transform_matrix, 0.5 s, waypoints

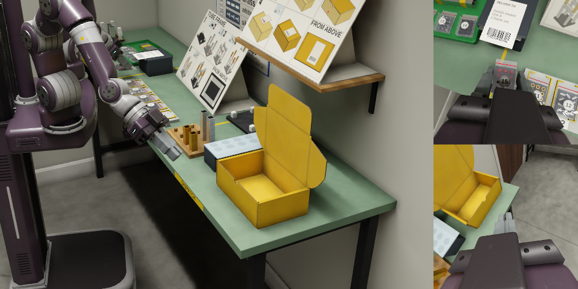R 354 -507 965, 62 -51 -60, -64 -77 0, 4. L 262 429 873, 52 38 -77, 42 -89 -15, 51. Base. Camera 225 -1723 1658, 17 86 -48, 98 -19 0
right matrix: 0.461 -0.638 0.617 0.354 -0.386 -0.770 -0.507 -0.507 0.799 -0.004 -0.601 0.965; gripper: 0.004
left matrix: 0.740 0.425 0.522 0.262 0.247 -0.893 0.376 0.429 0.626 -0.149 -0.765 0.873; gripper: 0.051
base: 0.000 0.000 0.000

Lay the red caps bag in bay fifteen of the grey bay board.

right matrix: 0.462 -0.636 0.618 0.354 -0.387 -0.771 -0.505 -0.507 0.798 -0.005 -0.603 0.966; gripper: 0.007
left matrix: 0.937 0.329 0.115 0.296 0.323 -0.944 0.065 0.306 0.130 -0.024 -0.991 0.899
